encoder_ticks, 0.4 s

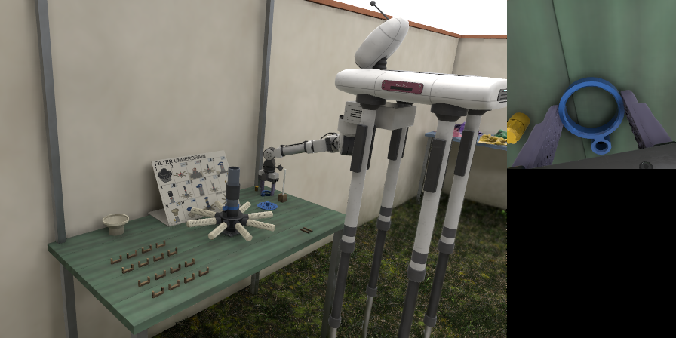R joints 53 79 -105 76 83 -73 -70, 802 -148 13, 0 1 -100, -100 -8 0, 61. Torso joints 665. Base. Camera -531 1436 744, 65 -71 -28, -72 -69 6
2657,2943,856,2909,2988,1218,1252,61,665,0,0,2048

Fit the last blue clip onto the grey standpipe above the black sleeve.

2662,2950,862,2922,2990,1209,1257,51,665,0,0,2048
